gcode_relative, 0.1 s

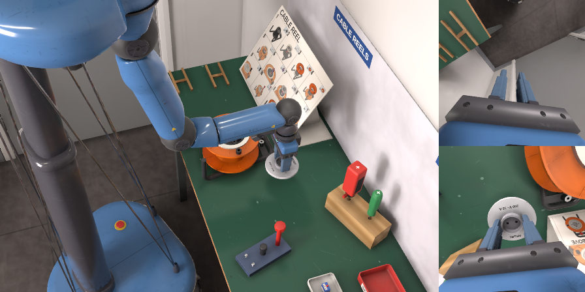R 461 -345 97, 0 -1 -100, 35 94 0, 44. L 371 402 207, 13 8 -99, -53 85 0, 24. Base. Camera -368 -1112 1496, 39 51 -77, 80 -61 0

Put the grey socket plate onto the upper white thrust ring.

T1 G91 G1 X-11.6 Y10.8 Z18.0 A0.0 B0.0 C0.0 S34.1
